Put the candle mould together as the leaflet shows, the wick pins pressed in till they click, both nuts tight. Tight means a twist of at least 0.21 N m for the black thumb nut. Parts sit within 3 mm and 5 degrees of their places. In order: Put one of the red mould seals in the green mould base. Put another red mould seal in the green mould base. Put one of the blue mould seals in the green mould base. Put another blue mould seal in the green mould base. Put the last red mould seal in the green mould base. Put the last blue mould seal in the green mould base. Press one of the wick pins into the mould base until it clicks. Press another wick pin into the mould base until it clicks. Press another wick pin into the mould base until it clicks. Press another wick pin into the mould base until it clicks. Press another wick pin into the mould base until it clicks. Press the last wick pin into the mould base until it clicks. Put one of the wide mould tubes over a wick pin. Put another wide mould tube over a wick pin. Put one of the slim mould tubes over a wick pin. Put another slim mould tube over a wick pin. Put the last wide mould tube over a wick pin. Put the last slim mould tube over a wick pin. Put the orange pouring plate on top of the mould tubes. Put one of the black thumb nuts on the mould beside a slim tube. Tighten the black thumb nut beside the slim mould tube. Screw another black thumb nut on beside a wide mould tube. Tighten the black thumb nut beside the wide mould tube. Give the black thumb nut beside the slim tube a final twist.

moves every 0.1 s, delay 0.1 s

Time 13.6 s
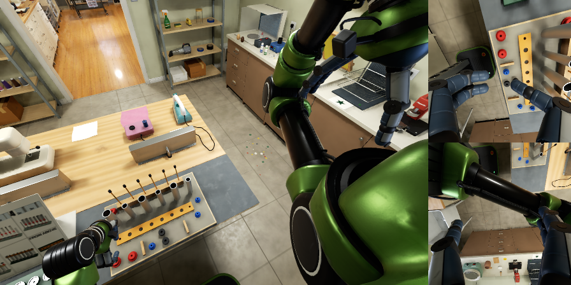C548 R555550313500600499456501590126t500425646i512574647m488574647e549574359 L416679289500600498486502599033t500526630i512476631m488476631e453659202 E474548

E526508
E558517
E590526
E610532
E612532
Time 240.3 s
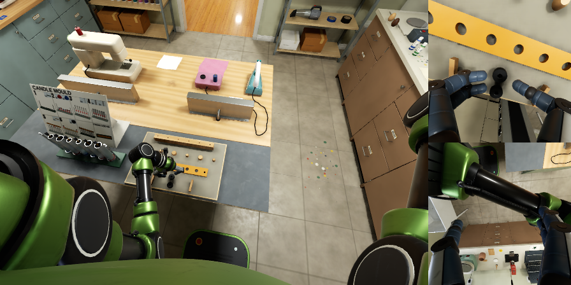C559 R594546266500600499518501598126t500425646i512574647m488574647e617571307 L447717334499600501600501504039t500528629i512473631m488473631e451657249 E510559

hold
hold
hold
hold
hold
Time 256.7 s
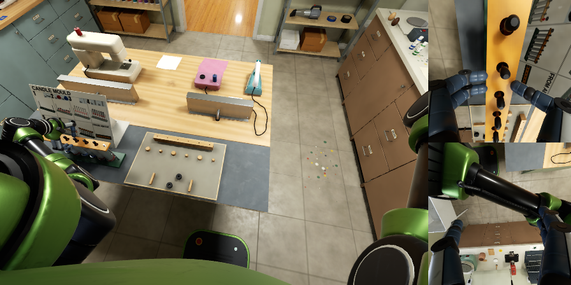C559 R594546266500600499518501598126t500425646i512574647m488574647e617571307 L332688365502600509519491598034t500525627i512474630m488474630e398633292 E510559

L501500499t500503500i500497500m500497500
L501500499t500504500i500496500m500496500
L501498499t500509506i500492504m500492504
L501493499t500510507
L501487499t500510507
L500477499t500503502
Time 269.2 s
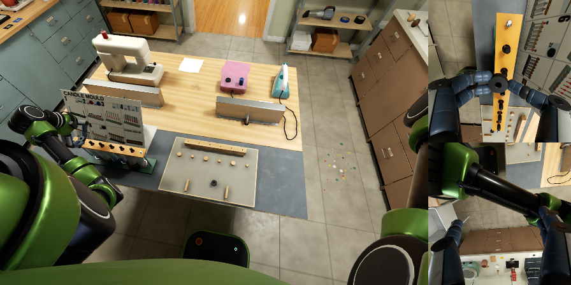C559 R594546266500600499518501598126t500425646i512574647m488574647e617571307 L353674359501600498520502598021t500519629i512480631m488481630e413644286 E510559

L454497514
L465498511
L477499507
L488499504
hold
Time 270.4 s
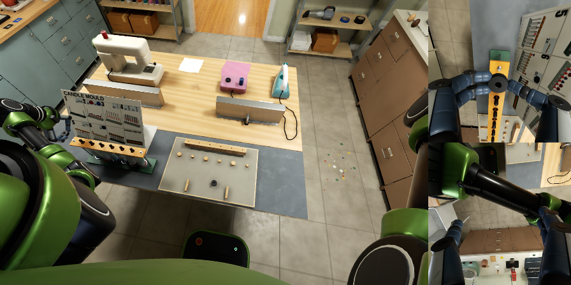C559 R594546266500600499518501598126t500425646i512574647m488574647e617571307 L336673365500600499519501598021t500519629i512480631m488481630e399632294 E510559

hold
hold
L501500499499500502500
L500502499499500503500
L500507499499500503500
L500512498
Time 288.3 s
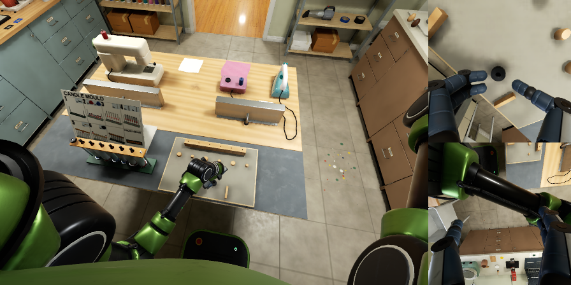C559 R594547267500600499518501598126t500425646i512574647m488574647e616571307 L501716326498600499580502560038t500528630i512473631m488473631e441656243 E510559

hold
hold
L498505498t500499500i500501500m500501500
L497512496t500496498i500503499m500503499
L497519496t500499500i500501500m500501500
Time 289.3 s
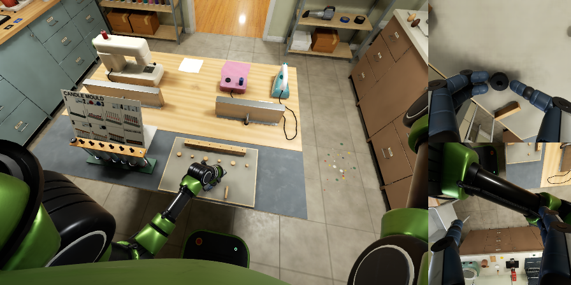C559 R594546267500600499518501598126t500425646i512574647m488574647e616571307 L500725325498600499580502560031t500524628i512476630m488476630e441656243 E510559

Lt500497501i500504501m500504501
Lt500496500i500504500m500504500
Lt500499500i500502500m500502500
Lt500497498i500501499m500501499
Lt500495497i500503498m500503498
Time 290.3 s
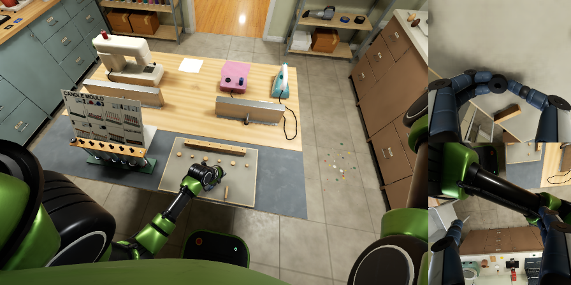C559 R594546267500600499518501598126t500425646i512574647m488574647e616571307 L500726325499600499580502560021t500519628i512481630m488480630e441656243 E510559

hold
hold
hold
L497492499
L495484500501499500500
L487475502501497500500
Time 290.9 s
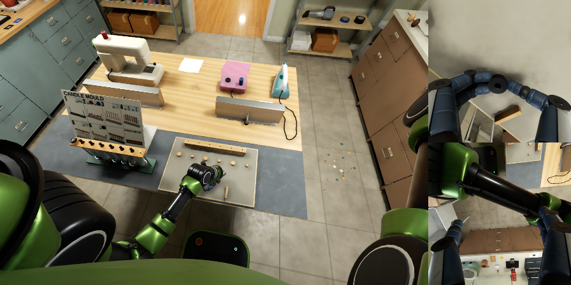C559 R594546267500600499518501598126t500425646i512574647m488574647e616571307 L500726325499600499580502560021t500518628i512481630m488480630e441656243 E510559

L479469505500495500500
L469463508500493500500
L460458511500491500500
L452455513500489500500
L446452514500487500500
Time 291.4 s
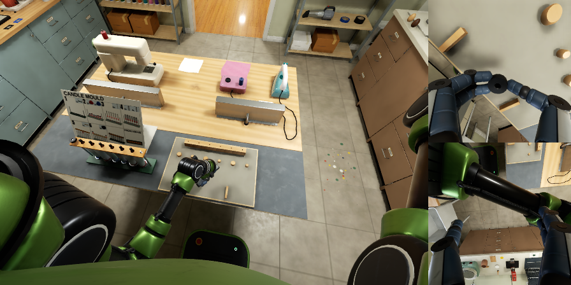C559 R594546267500600499518501598126t500425646i512574647m488574647e616571307 L491712328499600499576501565021t500518628i512481630m488480630e441656239 E510559

L442451515500485501500
L439451516500484501500
L438453517500483501500
L437455518500483501500
L436456518500483501500t500495499
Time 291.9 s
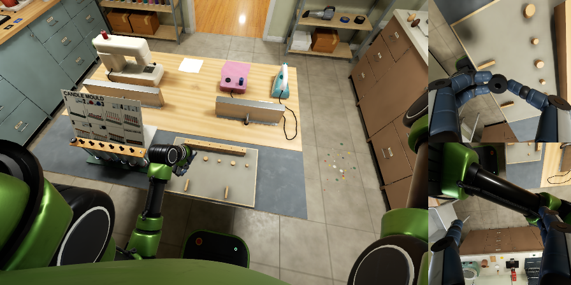C559 R594546267500600499518501598126t500425646i512574647m488574647e616571307 L469694334500600499562501579021t500518628i512481630m488480630e446656237 E510559

L435457518499483501500
L435459517499483501500
L436462517500484501500
L440470516500486501500
L445478514500488501500
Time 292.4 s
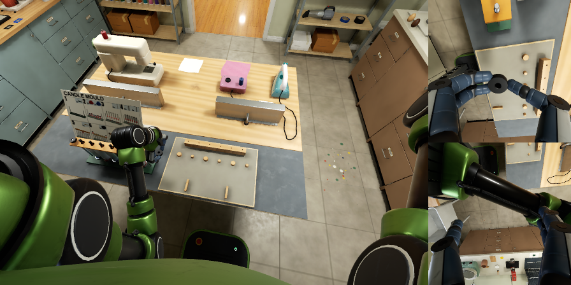C559 R594546267500600499518501598126t500425646i512574647m488574647e616571307 L440674342500600499538501592021t500519629i512481630m488480630e449657251 E510559

L452489512499491501500
L459499510500493501500
L469509508500495501500
L479514505500496500500
L488511502
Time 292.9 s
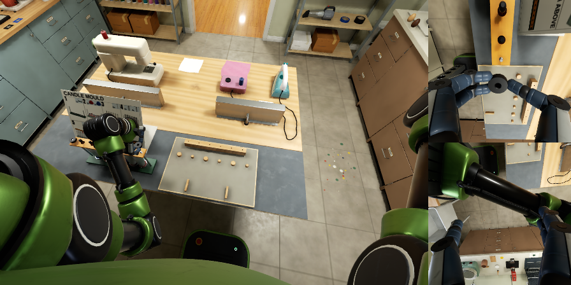C559 R594546266500600499518501598126t500425646i512574647m488574647e616571307 L421670348500600499526501597021t500519629i512481630m488480630e445657262 E510559

L495506500
hold
hold
hold
L499506501
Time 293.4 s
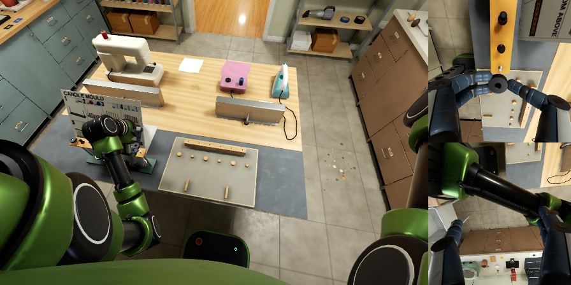C559 R594546266500600499518501598126t500425646i512574647m488574647e616571307 L418673349500600499524501597021t500519629i512481630m488480630e445657262 E510559

L498514502
L499520502
L499522501
L500519499
L499516499
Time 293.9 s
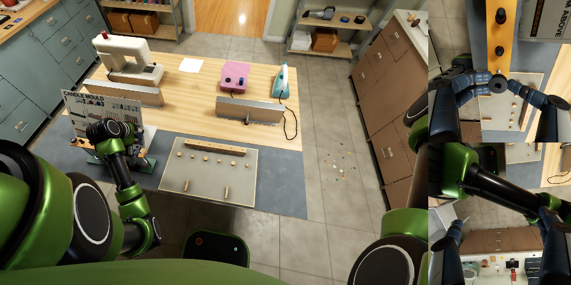C559 R594546266500600499518501598126t500425646i512574647m488574647e616571307 L417679350500600498524502597021t500519629i512481630m488480630e446657261 E510559

L500512499
L499509499
L500506499
L499504499
L499504499
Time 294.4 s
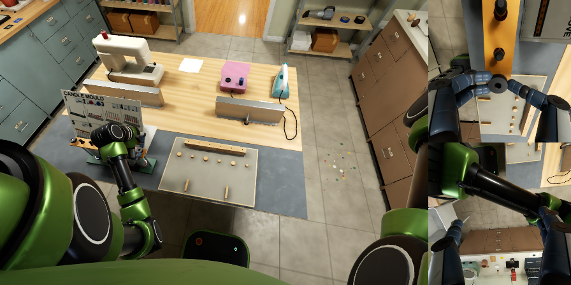C559 R594546266500600499518501598126t500425646i512574647m488574647e616571307 L417684350500600498524501597021t500519629i512481630m488480630e446657259 E510559

L499503499
hold
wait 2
Lt500496498i500504499
L499499499t500499499i500501499m500501499
L499496499t500501500i500499500m500499500
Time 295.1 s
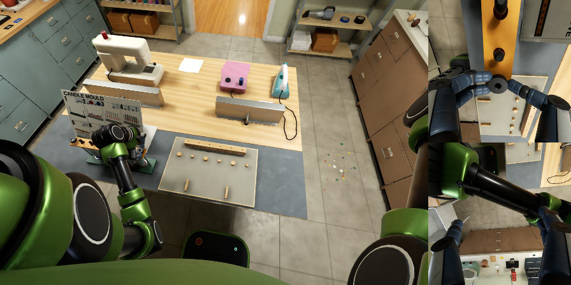C559 R594546266500600499518501598126t500425646i512574647m488574647e616571307 L417685350500600499524501597022t500519629i512481630m488480630e446657259 E510559

L499492499501500500500
L499486497t500501500i500498500m500498500
L498483494i500499500m500499500
L498486489501500500500t500507500i500495500m500495500
L497492485t500515502i500486504m500487504
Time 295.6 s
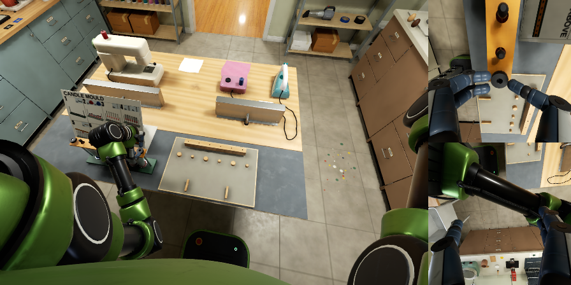C559 R594546266500600499518501598126t500425646i512574647m488574647e616571307 L417681349500600500524500597026t500521630i512479630m488478630e447657259 E510559

L496498481t500521514i500479516m500479516
L495501480t500524515i500476515m500475515
L495502480t500523511i500477510m500477510
L497503481t500521505i500482503m500483503
L503503481t500518501i500485501m500486501
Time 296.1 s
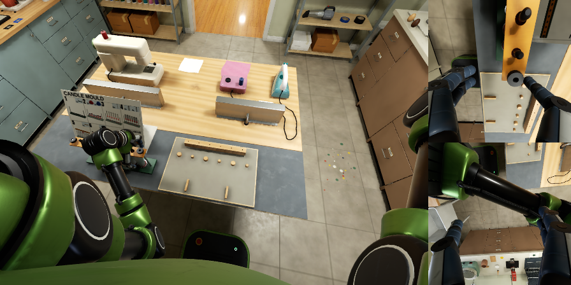C559 R594546266500600499518501598126t500425646i512574647m488574647e616571307 L416680341500600500524500597089t500554645i512449646m488448646e449657254 E510559

L508502481t500514500i500491500
L509500480
L506500479
L499499479t500497500
L492500480t500494501
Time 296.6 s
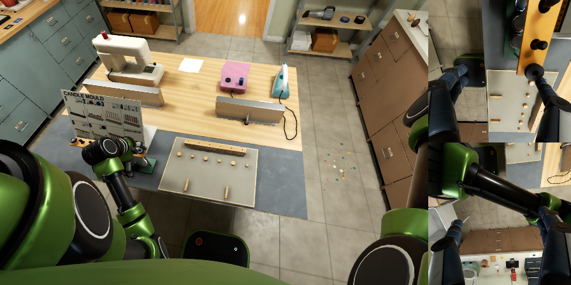C559 R594546266500600499518501598126t500425646i512574647m488574647e616571307 L418681333500600500524500597119t500573644i512437647m488437647e453657247 E510559

L485500485t500491501
L478500491t500489502
L474500500t500490502
L472500508t500493501
L478501517
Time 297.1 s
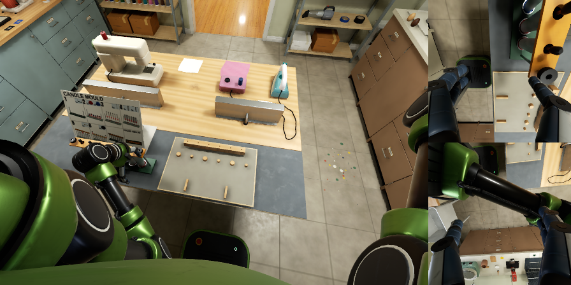C559 R594547267499600499518501598126t500425646i512574647m488574647e614571308 L413681329500600500526500596107t500561646i512437647m488437647e453657246 E510559

L488501520t500502500
L500500521t500505499
L510499518t500506499
L517498512t500506499
L521499506t500508499
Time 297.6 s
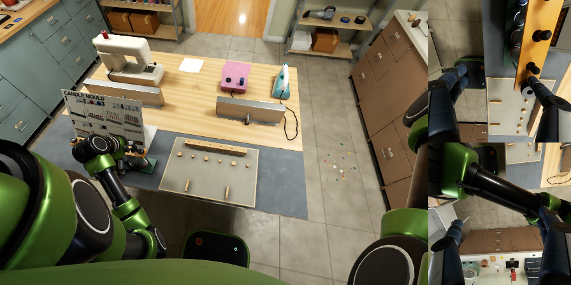C559 R594546267500600499518501598126t500425646i512574647m488574647e617571307 L410681337499600500523500597105t500559646i512437647m488437647e451657252 E510559

L524499497
L521499490
L515499484t500499500
L508500480
L499500479t500497501
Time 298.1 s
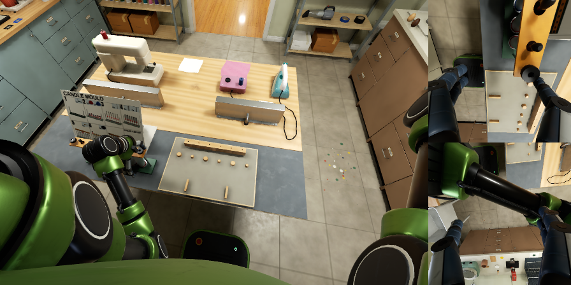C559 R594547266500600499518501598126t500425646i512574647m488574647e616571307 L418681335499600500523500597115t500569645i512437647m488437647e452657248 E510559

L491501480t500495501
L484500485t500494501
L478500491t500492502
L474500500t500494501
L473501509
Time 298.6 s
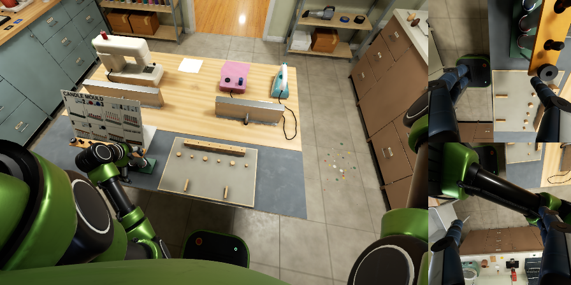C559 R594547267500600499518501598126t500425646i512574647m488574647e615571308 L414681329500600500526500597107t500561646i512437647m488437647e454656245 E510559

L480501516
L489500520t500504500
L500499520t500507499
L509499519t500509499
L517499513t500509498
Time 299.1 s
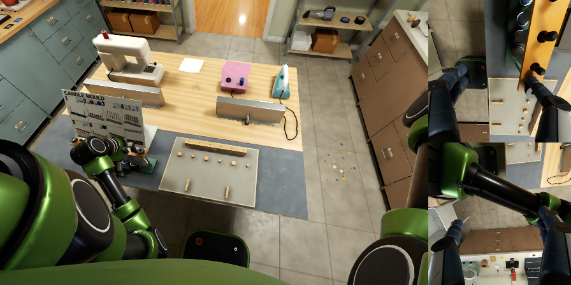C559 R594546267500600499518501598126t500425646i512574647m488574647e617571307 L410681335500600500523500597104t500558647i512437647m488437647e451657251 E510559

L522499507t500509498
L524499498t500506498
L521499491
L514499484t500499500
L508500481
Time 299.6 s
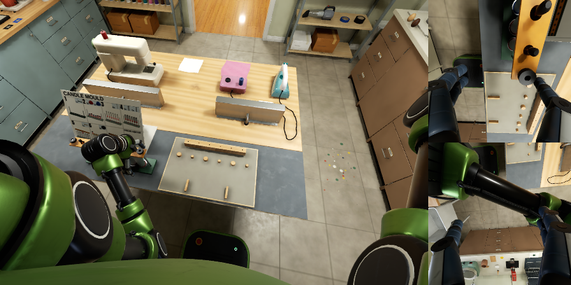C559 R594546266500600499518501598126t500425646i512574647m488574647e616571307 L417681336499600500523500597115t500569644i512437647m488437647e451657249 E510559

L503500485t500497501
Lt500496501
Lt500494502
hold
Lt500495502
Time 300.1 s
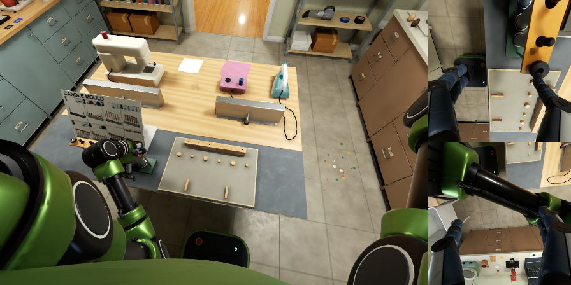C559 R594546267500600499518501598126t500425646i512574647m488574647e616571307 L419681332500600500524500597113t500567645i512437647m488437647e454657245 E510559

L498500499t500495501
L496500496
L492500490
L486500487
L480500489t500497501
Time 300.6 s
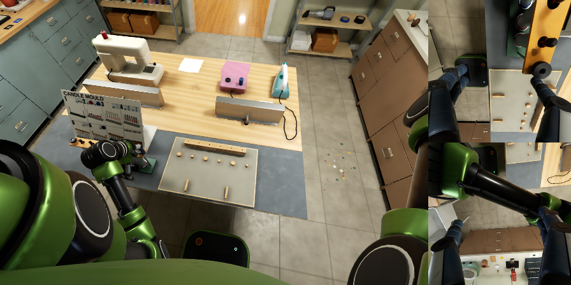C559 R594547266500600499518501598126t500425646i512574647m488574647e616571307 L418681331500600500525500597110t500564645i512437647m488437647e454656244 E510559

L477500496
L475500505
L479501512t500503499
L486501517t500504499
L495500520t500506498
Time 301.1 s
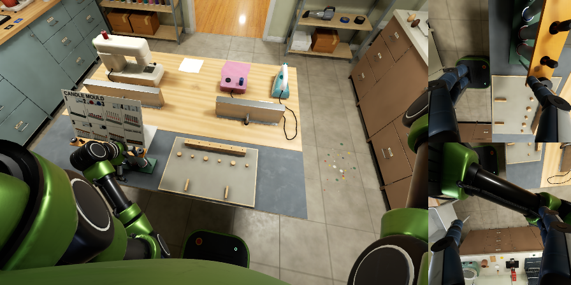C559 R594546267500600499518501598126t500425646i512574647m488574647e616571308 L410681331500600500524500597103t500557647i512437647m488437647e454657248 E510559

L504499521t500509498
L513499517t500510498
L519499511t500511498
L524499503t500509498
L523499494
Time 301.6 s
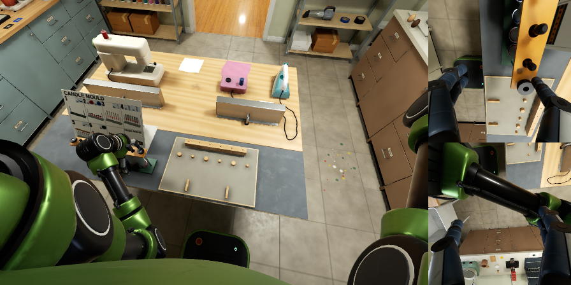C559 R594546267500600499518501598126t500425646i512574647m488574647e617571307 L412681338500600500523500597111t500565645i512437647m488437647e451657252 E510559

L518499487
L511500482t500498501
L502500480t500496501
L494500480t500495501
L487500483t500494501
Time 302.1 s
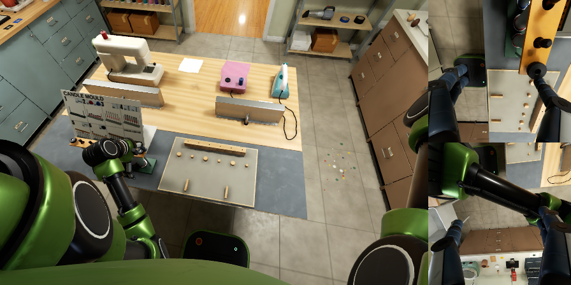C559 R594546266500600499518501598126t500425646i512574647m488574647e616571307 L418681333500600500524500597116t500570644i512437647m488437647e453657246 E510559

L481500488t500492502
L476500495t500492502
L473500504t500495501
L476502512
L484501518t500503500
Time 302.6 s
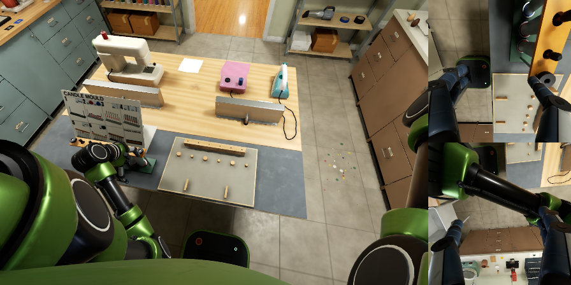C559 R594547267500600500518501598126t500425646i512574647m488574647e615571308 L411681330500600500525500597105t500559646i512437647m488437647e454657247 E510559

L495500520t500505499
L505499520t500507499
L514499516t500508498
L520499511t500509498
L520499506t500508498
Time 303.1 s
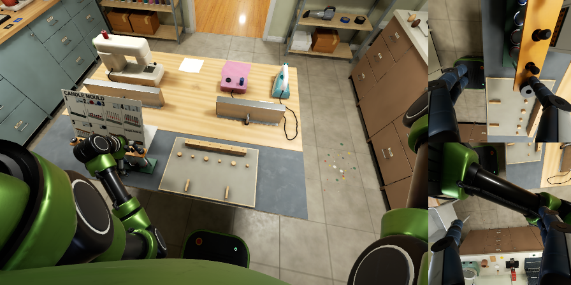C559 R594546267500600499518501598126t500425646i512574647m488574647e617571307 L411682337499600500522500597108t500562646i512437647m488437647e451657252 E510559

L515499503
L507499502
Lt500498501
Lt500497501
hold
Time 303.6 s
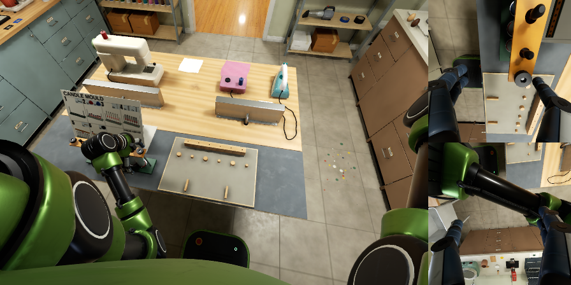C559 R594547266500600499518501598126t500425646i512574647m488574647e616571307 L415681339500600500523500597113t500567645i512437647m488437647e450657252 E510559

hold
Lt500499500
L501499498
L505499493
L510499487
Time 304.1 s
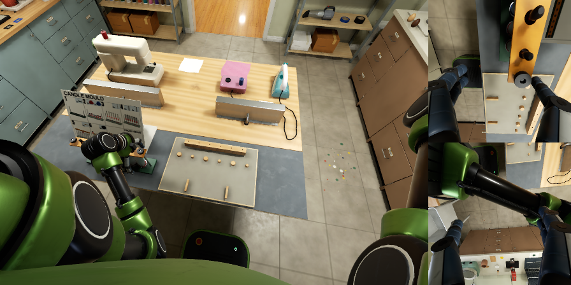C559 R594546267500600499518501598126t500425646i512574647m488574647e616571307 L415682339500600500524500597110t500564646i512437647m488437647e450657252 E510559

L510500481
L507500478
L499500477t500497501
L491500479t500495501
L483500484
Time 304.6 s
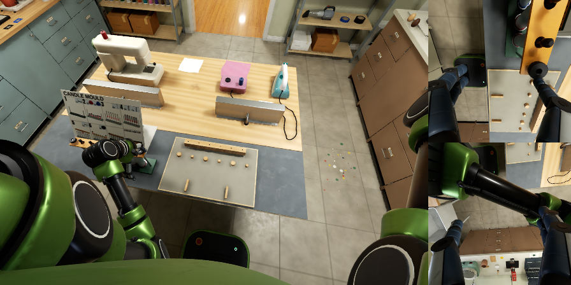C559 R594547266500600499518501598126t500425646i512574647m488574647e616571307 L418682332500600500524500597114t500568644i512437647m488437647e453657245 E510559

L478500491t500493502
L475500500
L475501509
L482501516
L490500519t500504499
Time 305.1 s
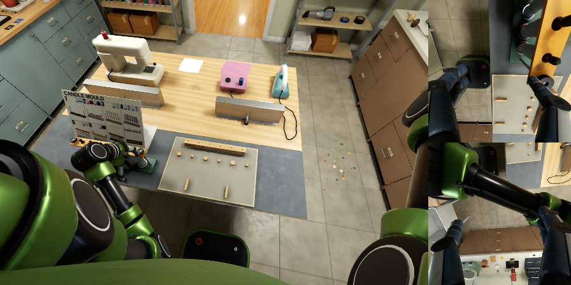C559 R594546267500600499518501598126t500425646i512574647m488574647e616571308 L411682331500600500524500597104t500558647i512437647m488437647e454657248 E510559

L500499520t500507498
L508500519t500510498
L517499514t500511497
L521499509t500512497
L520499505t500509497
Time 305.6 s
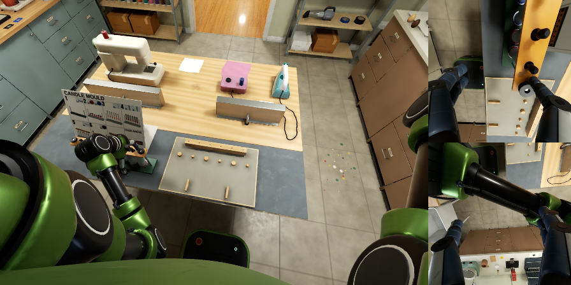C559 R594546267500600499518501598126t500425646i512574647m488574647e617571307 L411682338499600500522500598107t500561646i512437647m488437647e451657252 E510559

L512499502
L504499501t500499501
Lt500496502
Lt500495502
hold
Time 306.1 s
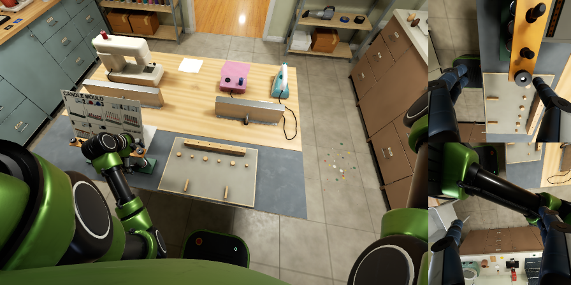C559 R594547266500600499518501598126t500425646i512574647m488574647e616571307 L415682339500600500523500597113t500567645i512437647m488437647e450657252 E510559

hold
hold
L505499493
L510500487
L510500482
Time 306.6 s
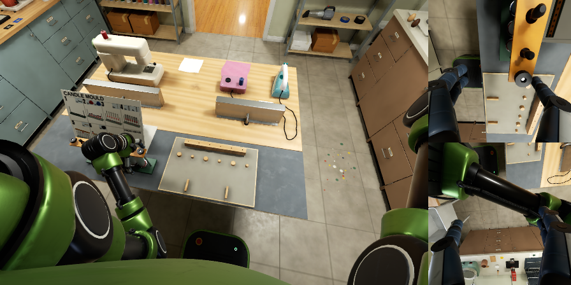C559 R594546266500600499518501598126t500425646i512574647m488574647e616571307 L416682338500600500524500597111t500565646i512437647m488437647e450657251 E510559

L507500479
L499500478
L492500479t500495501
L484500484t500494501
L478500490t500493501
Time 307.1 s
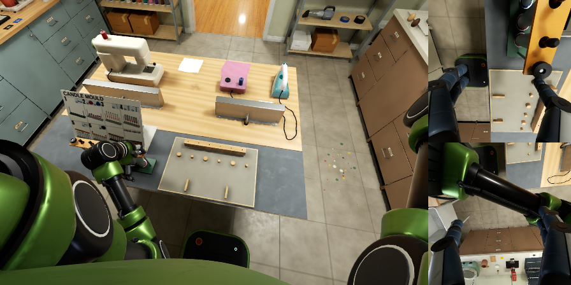C559 R594547266500600499518501598126t500425646i512574647m488574647e616571307 L417682331500600500525500597114t500568645i512437647m488437647e454656244 E510559

L475500499t500495501
L474501507
L480501515t500502500
L488500518500498500500t500500499i500504500m500503499
L495497518500497500500t500502499i500505500
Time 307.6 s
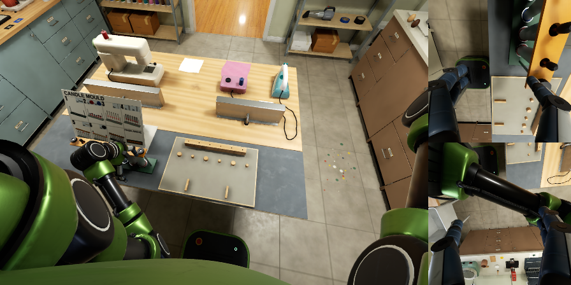C559 R594546267500600499518501598126t500425646i512574647m488574647e616571308 L410682332500600500524500597102t500556647i512437647m488437647e454657249 E510559

L499495517500494500500t500499499i500508500m500507500
L505494518500489500500t500497499i500511500m500512500
L510494521500485500500t500493499i500512500m500512500
L515497522500482500500t500489499i500512499m500512500
L517499523500482500500t500488495i500512493m500512493
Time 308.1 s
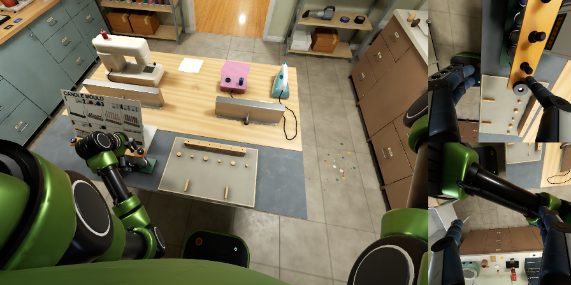C559 R594546267500600499518501598126t500425646i512574647m488574647e616571307 L411680340500600499511501599084t500552645i512451647m488451647e449657253 E510559

L516502521500483500500t500487490i500512488m500512489
L515505519500485500500t500487485i500512486m500513485
L510508513499489500500t500488489i500511490m500511490
L506511509t500489493i500510495m500510494
L502511504500497500500t500499499i500500499m500500499
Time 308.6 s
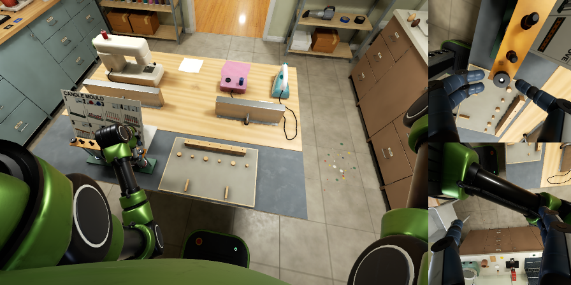C559 R594546266500600499518501598126t500425646i512574647m488574647e616571307 L417682348500600498489502599045t500532631i512470632m488470632e448657256 E510559

L500512501t500491495i500507497m500507497
L499508499t500494500i500505500m500505500
L499505499t500495500i500505500
Lt500497502i500504501m500504501
Lt500496500i500505500m500505500
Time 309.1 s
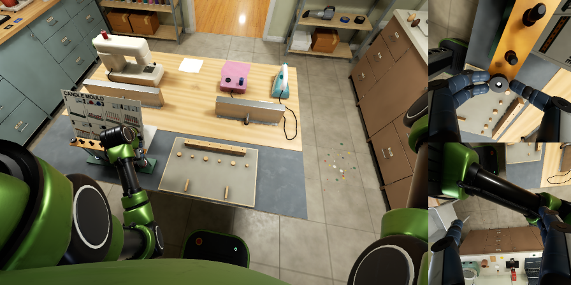C559 R594546266500600499518501598126t500425646i512574647m488574647e616571307 L417686349500600498487502599030t500523629i512477630m488477630e448657256 E510559

L500500499t500495500i500505500m500505500
Lt500495500i500505500m500505500
Lt500498499i500501499m500501499
Lt500491495i500507497m500506497
Lt500484489i500512493m500512493
L500500499500501500500t500481487i500515493m500514493
